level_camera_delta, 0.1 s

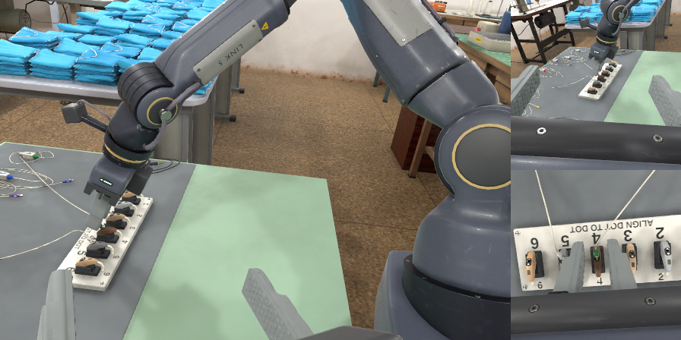R -209 392 544, -39 92 3, 7 0 100, 22. L -33 188 187, -39 7 92, 90 23 37, 110. Camera 448, 4 47 88, 100 -10 0

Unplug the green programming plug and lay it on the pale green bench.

R498506499 L500500500500500500500
